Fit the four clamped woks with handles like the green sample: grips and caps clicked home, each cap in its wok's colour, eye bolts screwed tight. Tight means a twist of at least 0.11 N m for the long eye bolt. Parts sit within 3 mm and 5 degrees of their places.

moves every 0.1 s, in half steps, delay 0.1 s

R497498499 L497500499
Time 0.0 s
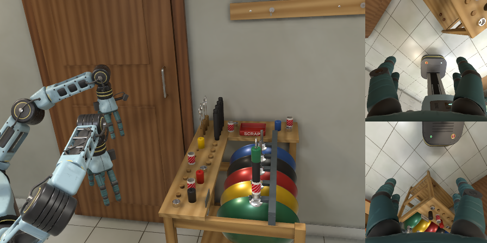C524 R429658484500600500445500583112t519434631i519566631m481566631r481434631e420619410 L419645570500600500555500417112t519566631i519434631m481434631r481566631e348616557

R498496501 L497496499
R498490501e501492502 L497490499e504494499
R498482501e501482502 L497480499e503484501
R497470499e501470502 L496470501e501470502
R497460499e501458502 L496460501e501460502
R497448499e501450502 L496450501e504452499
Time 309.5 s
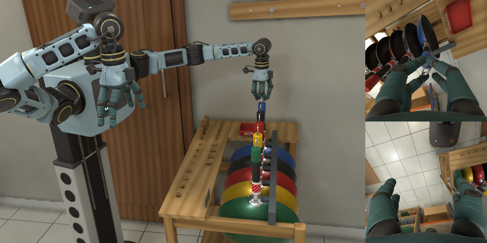C524 R457587467500600500544500590112t519434631i519566631m481566631r481434631e387560449 L576644625500600500570500572000t519506632i519493632m481499630r481520631e504598651

L497498499500656500500r500496500e503494497
L497498499499658498500r500496501
L497498499499648498500r500496500
L498498501499630498500r500495500
L500500500500596500500r500493499
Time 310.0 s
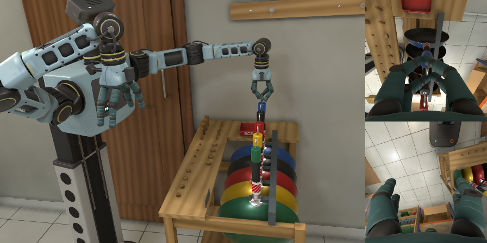C524 R457587467500600500544500590112t519434631i519566631m481566631r481434631e388560449 L575644625500600500596500474000t522499629i519488634m481504627r481517632e504597651

L501504497500556500500
L500502496500526500500r500499500
Lt499486492i500526485m500520488r500479489
Lt500474481i500543466m500537470r500462472
Lt500469473i500549447m500541455r500454455
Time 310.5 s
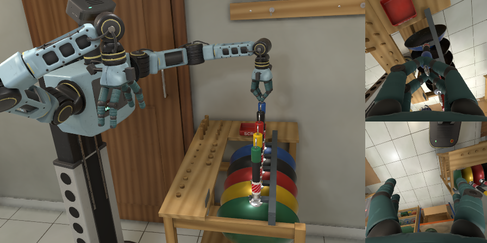C524 R457587467500600500544500590112t519434631i519566631m481566631r481434631e388560449 L576644625500600500582500443000t519500629i519492632m481502628r481510630e504597651

Lt499472475i500548449m500538457r500455457
Lt499487490i500536471m500524479r500467476
L499494496t499519504i500503495m500489501r500503498
Lt499546505i500464499m500452505r500534501
Lt499544505i500461499m500450504r500537501
Lt499532500i500461499r500533500
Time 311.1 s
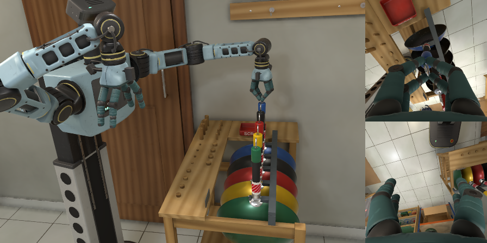C524 R457587467500600500544500590112t519434631i519566631m481566631r481434631e388560449 L576644625500600500582500443014t519516631i519486631m481491629r481517631e504597651

L496494500t500513498i500482498r500516498
L496478501i500494499m500493499r500506499
L494458502
L487436499
L471426496
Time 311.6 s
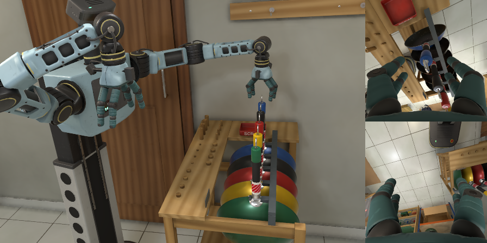C524 R457587467500600500544500590112t519434631i519566631m481566631r481434631e387560449 L576641625500600500582500443080t519548631i519451631m481452631r481548631e504596651

L441436492
L408450490
L374460488
L349462485
L334462484
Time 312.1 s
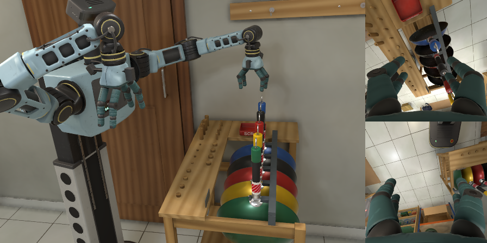C524 R457587467500600500544500590112t519434631i519566631m481566631r481434631e387560449 L564629623501600500582499443080t519548631i519451631m481452631r481549631e498594659

L330462481
L344466482
L366470485
L401480488
L433486493
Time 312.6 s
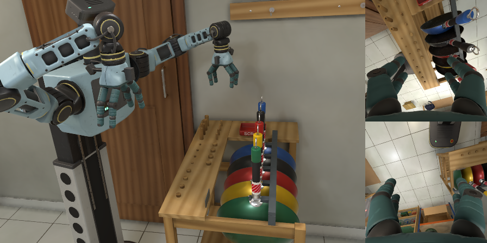C524 R457587467500600500544500590112t519434631i519566631m481566631r481434631e388560449 L532622620502600500582499443080t519548631i519451631m481452631r481549631e482592673

L464494496
hold
hold
hold
hold
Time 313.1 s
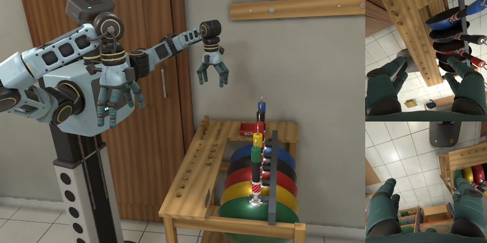C524 R457587467500600500544500590112t519434631i519566631m481566631r481434631e388560449 L524620619500600500582500443080t519548631i519451631m481452631r481549631e478591675

hold
hold
hold
hold
hold
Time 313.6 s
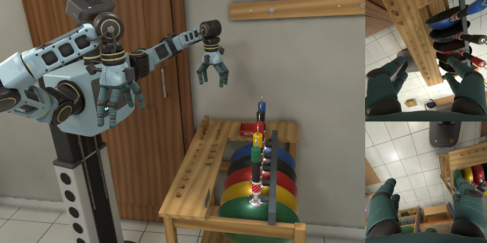C524 R457587467500600500544500590112t519434631i519566631m481566631r481434631e388560449 L524620619500600500582500443080t519548631i519451631m481452631r481549631e478591675

hold
hold
hold
hold
hold
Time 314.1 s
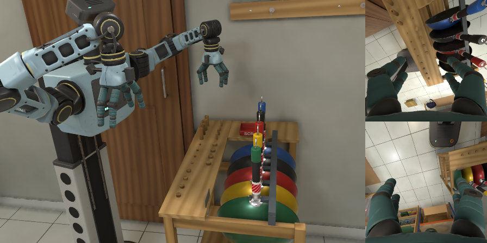C524 R457587467500600500544500590112t519434631i519566631m481566631r481434631e388560449 L524620619500600500582500443080t519548631i519451631m481452631r481549631e478591674

done
